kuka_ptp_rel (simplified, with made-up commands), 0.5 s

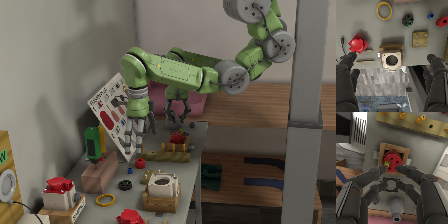R joints -28 -20 38 90 128 137 136, 374 -41 910, 0 0 -100, 94 33 0, 17, tips 18 -17 147, 18 16 146, -18 16 146, -18 -16 146. L joints 31 -36 82 66 58 -145 117, 376 374 1008, 0 0 -100, 0 -100 0, 126, tips 18 74 147, 18 -74 147, -18 -74 147, -18 74 147. Torso joints 822. Base. Camera -68 1493 1582, 28 -89 -37, -96 -28 -4

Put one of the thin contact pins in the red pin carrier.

R: PTP_REL {A1 -4.20, A2 22.35, A3 -8.97, A4 -16.46, A5 3.41, A6 -5.37, A7 12.38}
R: GRIP(17.5)
L: PTP_REL {A1 0.06, A2 -0.30, A3 0.10, A4 0.26, A5 0.04, A6 -0.03, A7 -0.03}
